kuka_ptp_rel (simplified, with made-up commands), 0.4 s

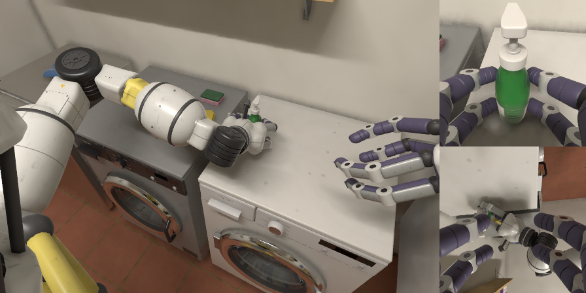R joints 92 39 -61 89 123 -80 -128, 711 -97 249, -6 77 -64, -100 -8 0, 70, tips 29 -48 235, 29 47 235, -29 47 235, -29 -48 235. L joints 107 36 -107 118 -138 91 16, 832 276 45, 80 29 -53, 34 -94 0, 43, tips 29 33 234, 29 -35 234, -29 -37 235, -29 35 235. Torso joints 439. Camera 230 -129 704, 49 48 -73, 67 -74 -4

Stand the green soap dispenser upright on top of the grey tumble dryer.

R: PTP_REL {A1 -0.01, A2 0.07, A3 0.03, A4 0.08, A5 0.02, A6 0.01, A7 0.02}
L: PTP_REL {A1 0.74, A2 0.00, A3 0.65, A4 -0.08, A5 0.97, A6 0.27, A7 -0.69}
L: GRIP(24.7)
L: SET_thumb({thumb_x 0.0, thumb_y -4.7, thumb_z -1.6})
L: SET_index({index_x 0.0, index_y 6.7, index_z -2.0})
L: SET_middle({middle_x 0.0, middle_y 7.2, middle_z -1.9})
L: SET_ring({ring_x 0.0, ring_y -7.3, ring_z -2.3})
